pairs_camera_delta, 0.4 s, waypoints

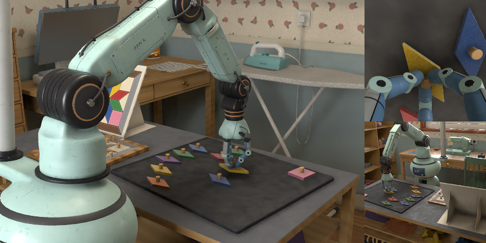R 164 131 1537, 2 95 31, -98 -3 17, 8, tips 0 -11 146, 11 6 146, -10 6 146. Base. Camera 1413, -2 -95 -30

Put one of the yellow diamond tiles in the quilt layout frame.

position x=-130 y=-47 z=+60 rotation rx=-0.6 ry=-18.1 rz=-5.9 grip=-8 thumb thumb_x=+0 thumb_y=+5 thumb_z=-2 index index_x=-7 index_y=-4 index_z=-3 middle middle_x=+8 middle_y=-4 middle_z=-4 | base forward=+0 left=+0 turn_left=+0.0
